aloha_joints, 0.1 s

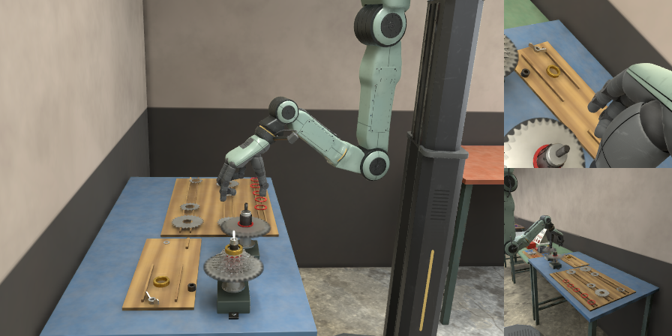R joints -24 -7 134 1 -90 -1, 442 184 202, 0 0 -100, 90 43 0, 82, tips 22 -1 148, 25 117 150, 5 82 141, -13 49 79. Torso joints 752. Base. Camera 297 1452 678, 9 -95 -30, -99 -10 2
[-0.412, -0.123, 2.337, 0.018, -1.573, -0.021, 0.71, 0.022, -0.001, 0.148, 0.025, 0.117, 0.150, 0.005, 0.082, 0.141, -0.013, 0.049, 0.079, 0.752, 0.000, 0.000, 0.000]

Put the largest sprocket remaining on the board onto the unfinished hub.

[-0.412, -0.123, 2.337, 0.018, -1.572, -0.021, 1.00, 0.020, -0.011, 0.148, 0.031, 0.124, 0.150, 0.008, 0.121, 0.150, -0.013, 0.049, 0.079, 0.752, 0.000, 0.000, 0.000]
